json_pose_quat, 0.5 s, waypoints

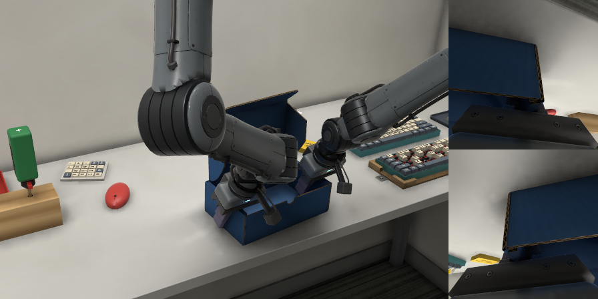R 122 -106 825, 47 -2 -88, 1 100 -2, 14. L 120 125 825, 47 4 -88, -1 100 4, 15. Base. Camera -701 687 1518, 73 -50 -47, -56 -83 1
{"right": {"position": [0.122, -0.106, 0.825], "rotation": [0.243, 0.001, 0.970, -0.009], "gripper": 0.014}, "left": {"position": [0.120, 0.125, 0.825], "rotation": [0.240, 0.001, 0.970, 0.021], "gripper": 0.015}, "base": [0.000, 0.000, 0.000]}

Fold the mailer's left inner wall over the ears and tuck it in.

{"right": {"position": [0.121, -0.106, 0.824], "rotation": [0.245, 0.000, 0.969, -0.013], "gripper": 0.036}, "left": {"rotation": [0.240, 0.002, 0.970, 0.025], "gripper": 0.036}}
